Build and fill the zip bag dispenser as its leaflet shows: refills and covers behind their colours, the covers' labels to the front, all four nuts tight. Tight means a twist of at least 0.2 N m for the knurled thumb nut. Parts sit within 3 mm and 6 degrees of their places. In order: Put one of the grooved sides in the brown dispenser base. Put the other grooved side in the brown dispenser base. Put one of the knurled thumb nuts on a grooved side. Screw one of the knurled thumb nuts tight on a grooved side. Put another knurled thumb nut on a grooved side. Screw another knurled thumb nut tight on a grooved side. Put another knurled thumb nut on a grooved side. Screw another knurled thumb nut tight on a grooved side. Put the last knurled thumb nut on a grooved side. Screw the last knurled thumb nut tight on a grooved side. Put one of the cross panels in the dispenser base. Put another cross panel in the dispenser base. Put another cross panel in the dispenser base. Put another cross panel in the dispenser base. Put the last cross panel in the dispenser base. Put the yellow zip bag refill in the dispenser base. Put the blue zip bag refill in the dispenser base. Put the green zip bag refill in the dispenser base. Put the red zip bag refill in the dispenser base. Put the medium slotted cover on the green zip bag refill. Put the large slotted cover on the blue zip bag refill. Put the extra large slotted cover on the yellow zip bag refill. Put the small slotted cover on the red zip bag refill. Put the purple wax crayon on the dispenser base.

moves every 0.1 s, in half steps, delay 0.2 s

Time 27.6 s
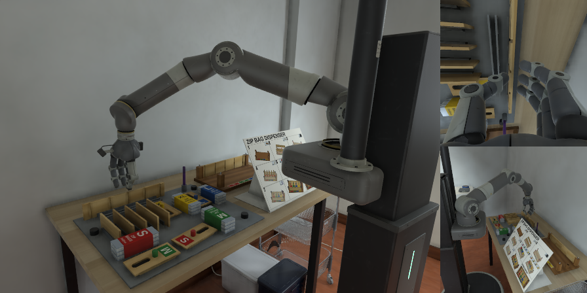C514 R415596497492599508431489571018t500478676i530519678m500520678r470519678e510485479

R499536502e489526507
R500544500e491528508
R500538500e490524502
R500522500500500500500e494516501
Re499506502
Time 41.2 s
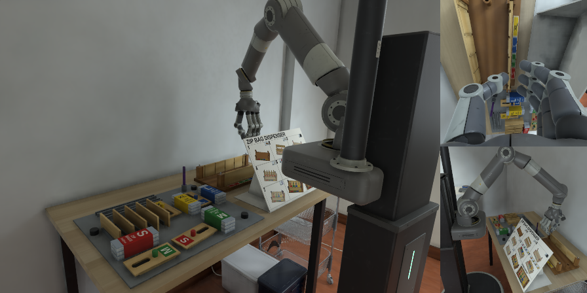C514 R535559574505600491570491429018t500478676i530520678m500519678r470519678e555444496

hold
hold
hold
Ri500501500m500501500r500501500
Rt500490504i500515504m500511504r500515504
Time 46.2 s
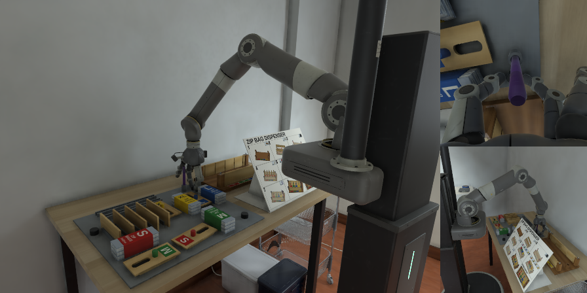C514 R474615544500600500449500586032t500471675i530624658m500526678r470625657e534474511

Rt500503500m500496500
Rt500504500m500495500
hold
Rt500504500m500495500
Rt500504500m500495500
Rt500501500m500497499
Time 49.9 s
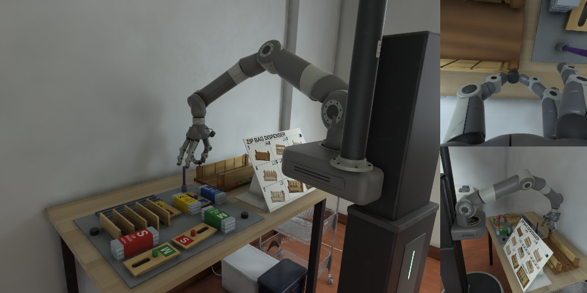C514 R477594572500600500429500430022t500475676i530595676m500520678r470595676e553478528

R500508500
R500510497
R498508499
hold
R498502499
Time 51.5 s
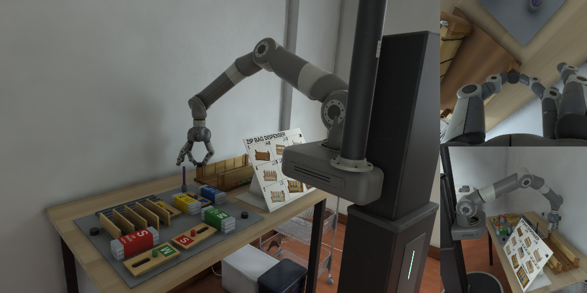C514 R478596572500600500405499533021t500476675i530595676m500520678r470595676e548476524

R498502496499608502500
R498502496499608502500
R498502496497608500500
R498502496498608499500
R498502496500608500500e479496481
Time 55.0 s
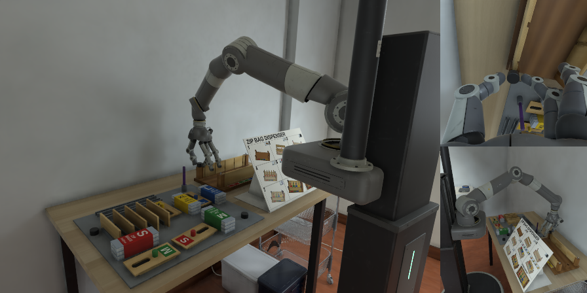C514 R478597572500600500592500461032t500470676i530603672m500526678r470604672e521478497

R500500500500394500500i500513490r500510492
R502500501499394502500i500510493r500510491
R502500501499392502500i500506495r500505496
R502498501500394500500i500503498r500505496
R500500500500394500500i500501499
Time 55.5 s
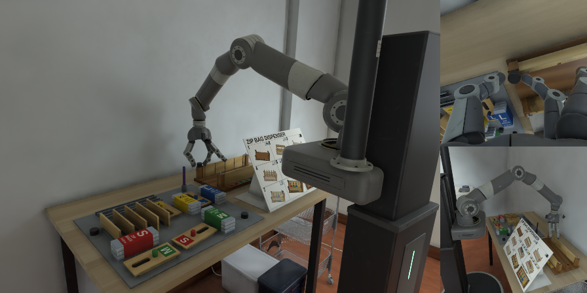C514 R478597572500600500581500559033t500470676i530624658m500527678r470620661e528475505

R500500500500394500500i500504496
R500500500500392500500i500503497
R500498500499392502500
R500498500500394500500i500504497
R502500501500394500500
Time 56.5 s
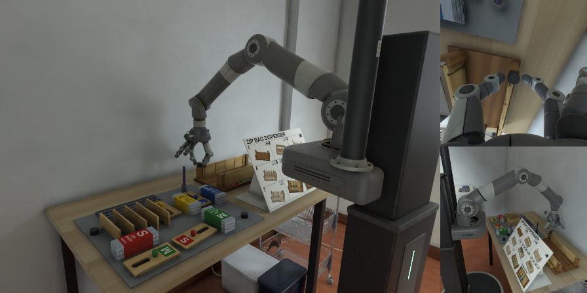C514 R478596572500600500409499543033t500470676i530625656m500527678r470625657e541474517

R502500501500394500500
R500500500500394500500
R501500498500404500500
R501500498500426500500
R500500500500454500500
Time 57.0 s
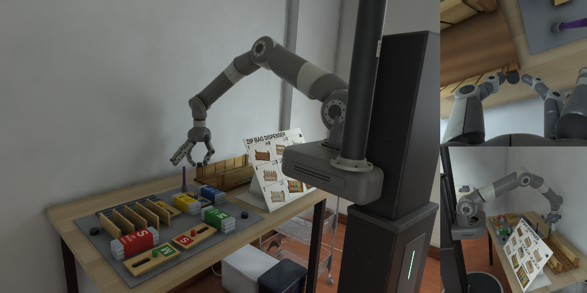C514 R478596572499600500416499446033t500470676i530625657m500527678r470625657e547475523

R500500500500480500500
R500500500
R500500500
hold
hold
Rt500503500m500496500
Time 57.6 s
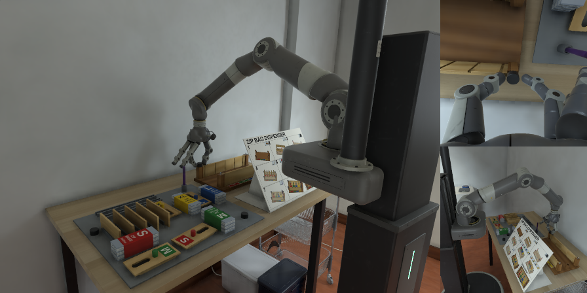C514 R478596572499600500429499430033t500470676i530625657m500527678r470625657e548476524

R500500500500502500500t500505500m500495500
Rt500505500m500495500
R498500499500508500500t500505500m500495500
R498500499500530500500t500499500m500495500
R498500499500556500500t500502499m500497499
R500500500500580500500t500506498i500496503m500493497r500497503
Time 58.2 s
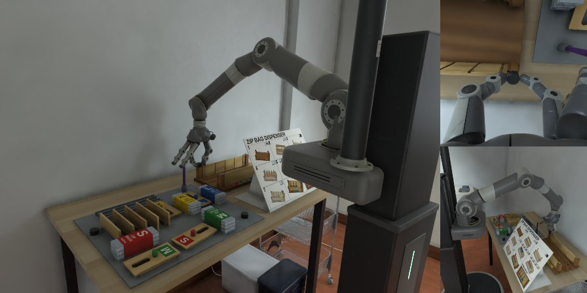C514 R478597572499600500425500434024t500474676i530625657m500522679r470625657e548476523

R500498500500598500500t500510497i500493506m500489496r500493506
R500498500500604500500t500510497i500493506m500488495r500493506
R500498500500604500500i500492506m500487495r500492506
R500498500500604500500t500509497i500492506r500492506
R501498498500606500500i500492506r500492506
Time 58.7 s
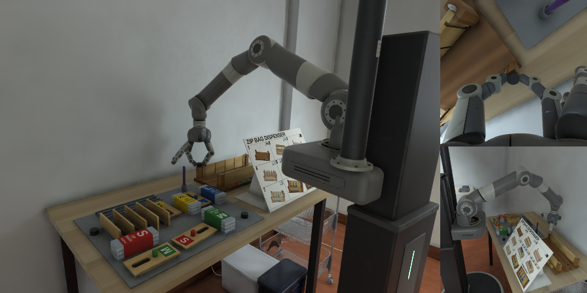C514 R478597572500600500401500513021t500475676i530618662m500520678r470619662e542474518

R501498498500606500500i500492505r500492505
R501498498499606502500i500492505r500492505
R501498498499604502500i500492505r500492505
R501498498500604500500i500492505r500492504
R501498498500604500500
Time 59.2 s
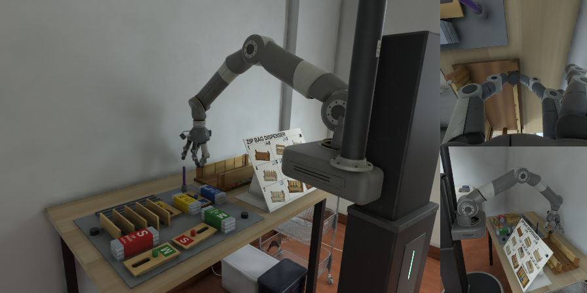C514 R478597572499600500459500591021t500476676i530606671m500521678r470606671e536473512

R500498497500606500500
R501498498498604499500r500495502e481504479
R500498497498604499500
R500498497500604500500
R501498496500606500500
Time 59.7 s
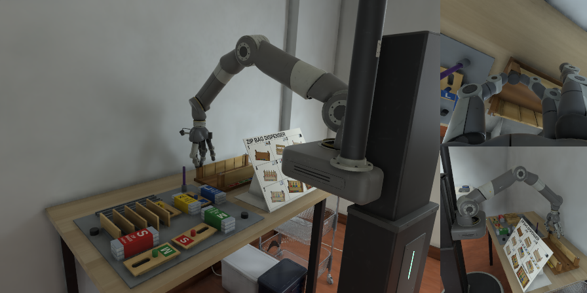C514 R478597572500600500555500584021t500476676i530599675m500521678r470597675e530475506

R500500497500606500500
R500498497500604500500
R500498497500604500500
R500500497500606500500
R498498499500606500500
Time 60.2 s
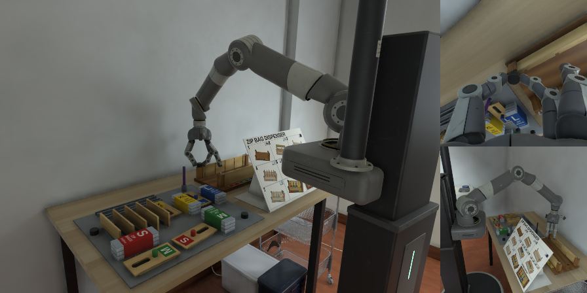C514 R478597572500600500600500498021t500476676i530599675m500521678r470595676e523477499

R498498499500604500500
R498500499500604500500
R498498499500600500500
R498500499500582500500
R498498499500560500500e478524477
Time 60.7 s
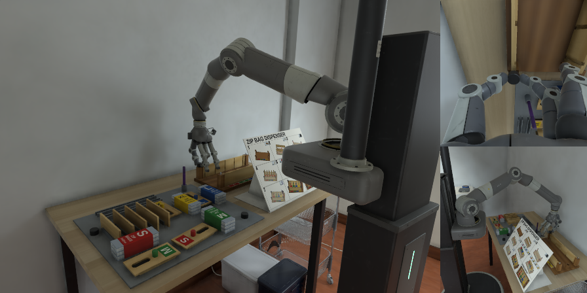C514 R478597572499600500551500414021t500476675i530599675m500521678r470595676e516483492

R498498499500532500500
hold
hold
R498498499500496500500t500506498m500489496e495506496
R498498499500492500500t500502499m500496499e493508492
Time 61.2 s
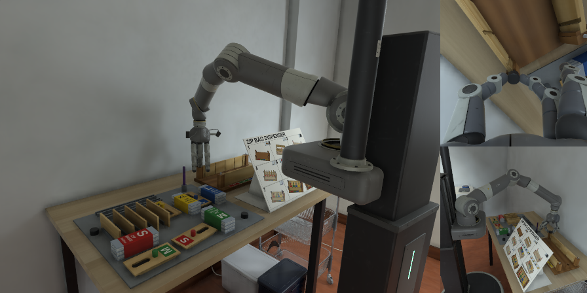C514 R478597572499600500516500401021t500476676i530599675m500521678r470595676e513486489

R498498499500480500500t500499500m500501500e495506493
R498500499500464500500t500498500m500502500
R500500500500432500500t500497500m500503500
R502500501500404500500t500496500m500504500
R503500503500394500500t500497500
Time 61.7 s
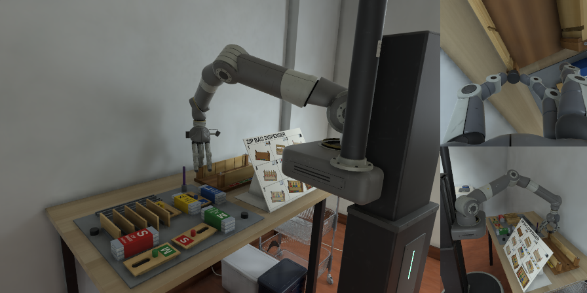C514 R478597571499600500537500407025t500474676i530599675m500523678r470595676e513486489

R502500501500392500500i500508495m500503500r500510495
R503500500500392500500i500515491r500519489
R502498501500392500500i500519487r500520488
R500498500500394500500r500518488
R500498500500394500500i500510492r500511492
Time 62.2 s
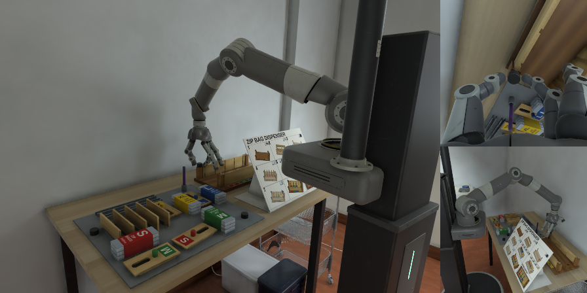C514 R478597572500600500598500483033t500471676i530610669m500527678r470608669e520479496

R500500500500392500500i500507494r500507494
R500500500500392500500i500505496
R500500500499394502500r500505496
R500498500499394502500i500501499r500503497
R502498501500394500500r500503497
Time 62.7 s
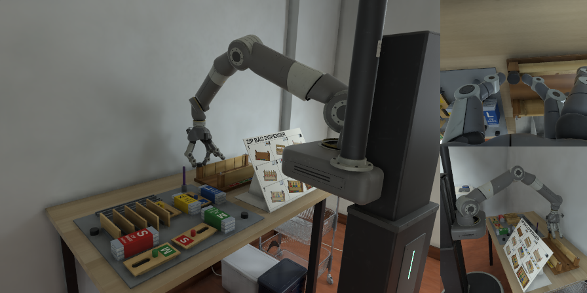C514 R478597572500600500565500576033t500471676i530624657m500527678r470621661e527475503

R501500498500394500500
R498500499500392500500i500503497
R500500500500392500500
R500500500500394500500
R500498500500394500500
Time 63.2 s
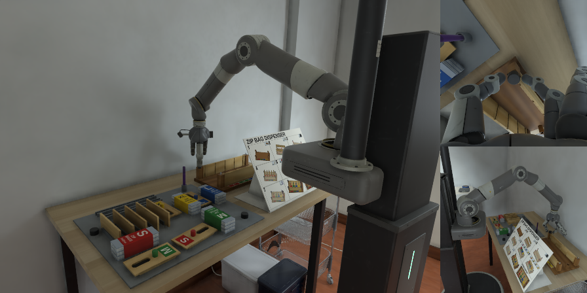C514 R478597572500600500468500595033t500471676i530622660m500527678r470624657e534474510

R500498500500392500500
R500500500500394500500
R502500501500394500500
R502500501500394500500
R503500500500392500500
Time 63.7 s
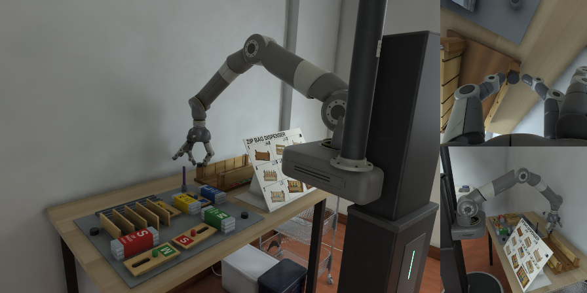C514 R478597572500600500402499521033t500471676i530622659m500527678r470624657e541474517

R500500500500396500500
R500500500500416500500
R500500500500442500500
R501500498500470500500
hold
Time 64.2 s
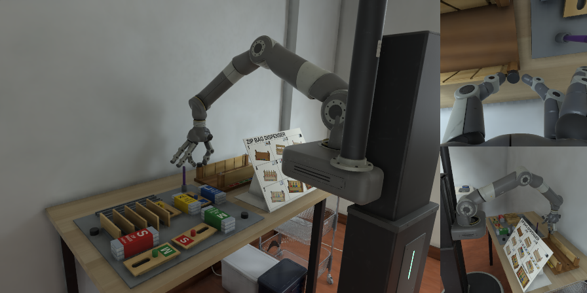C514 R478596572499600500424500435033t500471676i530622659m500527678r470624657e546475522

hold
hold
hold
Rt500505500i500503498m500494500
R498500499500502500500
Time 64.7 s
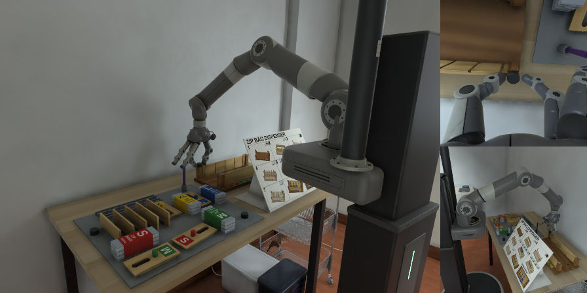C514 R478596572499600500429500430033t500471676i530622659m500527678r470624657e546475522

Rt500505500m500494500
R500500500500508500500t500500501m500494500
R500500500500530500500t500501500m500499500
R500500500500556500500t500504499i500499501m500494498r500499501
R500500500500580500500t500508497i500494505m500490496r500493506
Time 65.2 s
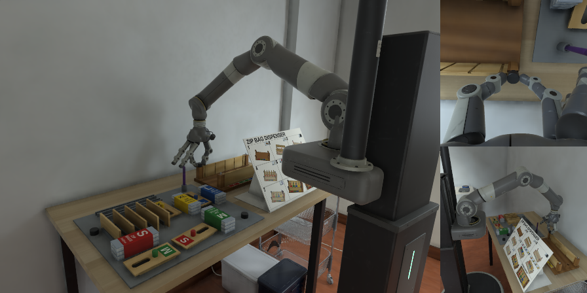C514 R478596571499600500422500438024t500474676i530624657m500521679r470624657e545475521

R500500500498598499500t500510497i500493506m500487495
R500500500500604500500t500509497i500492506r500492506
R502498501500606500500t500509497i500492506m500487495r500492506
R500498500500604500500i500492506r500492506
R500500500500604500500t500509497i500492505r500492505
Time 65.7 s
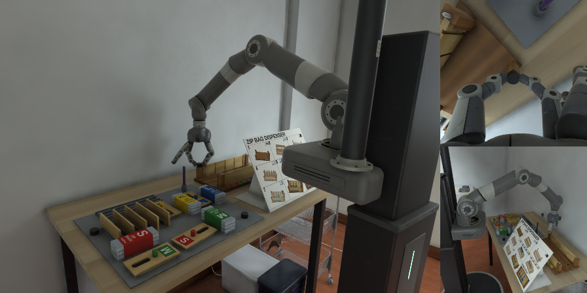C514 R478597572500600500403500523021t500476676i530615664m500520678r470615665e540474516

R500498500500606500500i500492505r500492505
R498498499500604500500i500492505r500492505
R501498498500604500500i500492505r500492505
R501498498500604500500i500492504r500493504
R498498499500604500500i500493503m500486495
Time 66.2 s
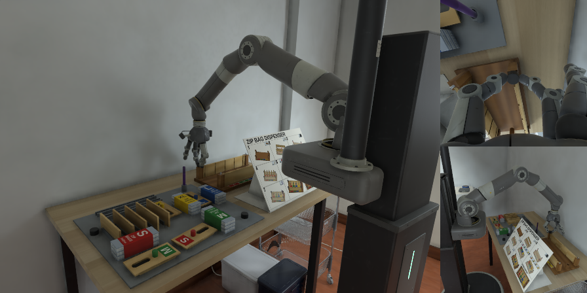C514 R478597572500600500468500595021t500476676i530603672m500521678r470603673e533474510

R498498499500606500500
R500498497500606500500i500497502r500498501
R500500497500604500500
R498500499500604500500
R498498499500604500500
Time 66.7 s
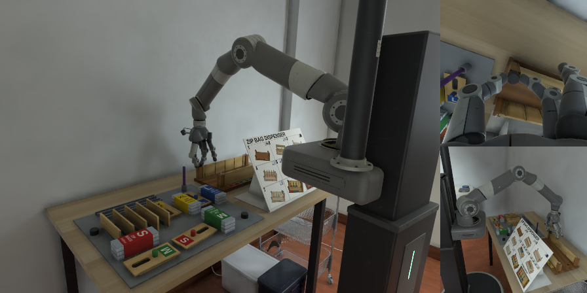C514 R478597572500600500563500577021t500476676i530596676m500521678r470598675e527475503

R498498499500604500500
R498500499500606500500
R498500499500606500500
R498498499500604500500
R498498499500604500500
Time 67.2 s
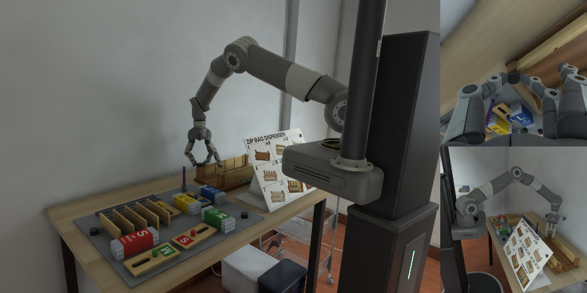C514 R478597572500600500599500487021t500476676i530595677m500521678r470597676e520479496

R498498499500604500500
R498500499500604500500
R498500499500602500500
R498498499500584500500
R498498499500558500500
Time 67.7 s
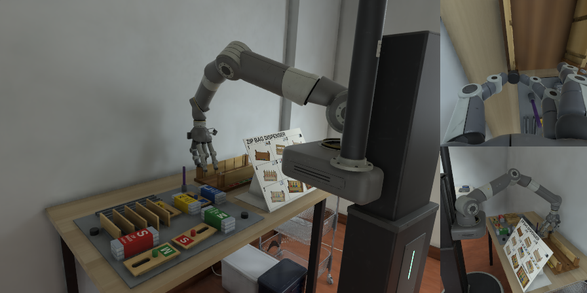C514 R478597572499600500543500410021t500476676i530595677m500521678r470597676e513486489

R500500500500530500500
hold
hold
Rt500506498m500489497
R500498500500494500500t500502499m500496499
R500498500500480500500t500499500m500501500
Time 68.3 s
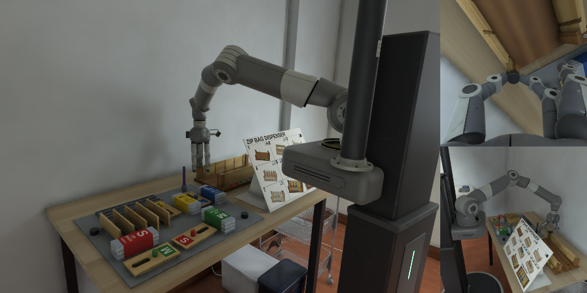C514 R478597572499600500516500401021t500476676i530595677m500521678r470597676e512488487

R500500500500462500500t500498500m500502500
R502500501501432498500t500497500m500503500
R503500500501406498500t500496500m500504500
R503500500500394500500
R500500500500392500500i500511494m500503500r500510494
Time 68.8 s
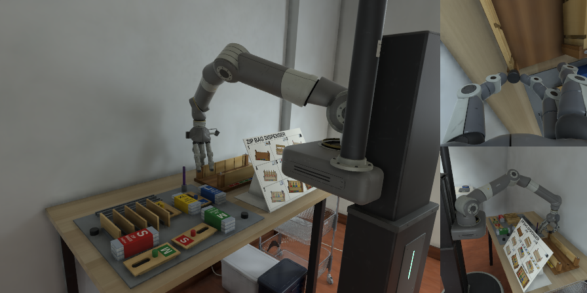C514 R478597572500600500554500416028t500473676i530595677m500524679r470597676e514484490

R500500500500392500500i500517491r500516490
R500498500500394500500i500522486r500516490
R502498501500394500500i500517488r500516489
R502500501500392500500i500510492r500512491
R500500500500394500500i500509493r500508493
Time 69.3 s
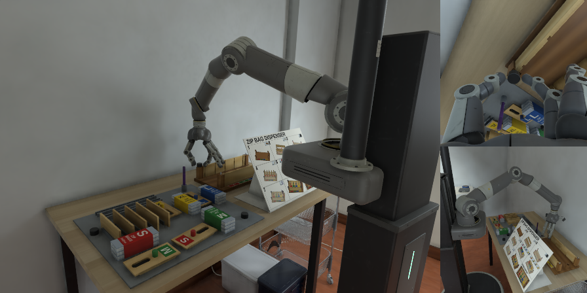C514 R478597572500600501600500503034t500471676i530615665m500528679r470613666e521478497

R500500500500394500500
R500500500500394500500
R500498500500392500500r500502499
R498498499498392499500
R500500500498392499500
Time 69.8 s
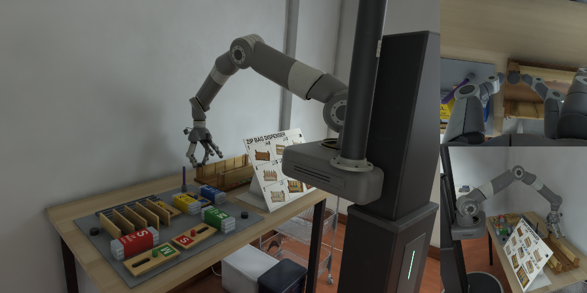C514 R478597572500600501549499587033t500471676i530623658m500528679r470624657e528474505

R500500500500394500500
R500500500499394502500
R502498501500394500500
R502500501500394500500
R500500500500392500500
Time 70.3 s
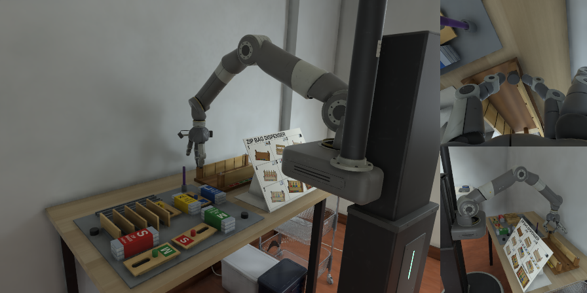C514 R478597572500600500449500586033t500471676i530624658m500528679r470625657e535473512

R500500500500392500500
R500500500500394500500
R501500498500394500500
R500500500500392500500
R500500500500396500500
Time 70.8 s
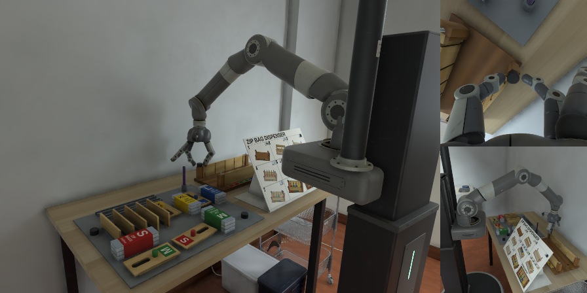C514 R478597572500600500400500500033t500471676i530624658m500528679r470625657e542474518

R500500500500418500500
R501500498500442500500
R500500500500470500500
R500500500
hold
